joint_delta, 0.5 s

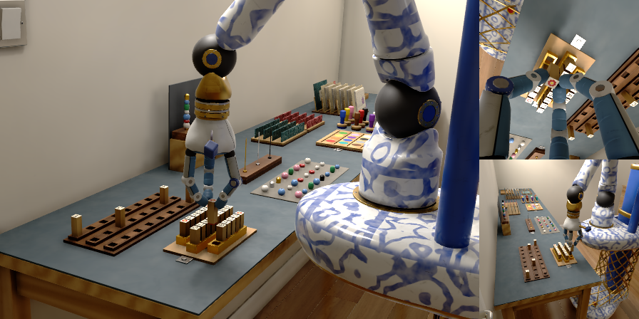R joints -55 15 -25 129 11 36 22, 351 187 110, 2 1 -100, 100 0 2, 10, tips 0 -23 147, 7 4 146, -6 4 146. Torso joints 520. Base. Camera -155 1070 482, 43 -86 -28, -89 -46 4

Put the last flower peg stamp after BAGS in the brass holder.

R533541524524540443454490t500503499i499499499m501499499
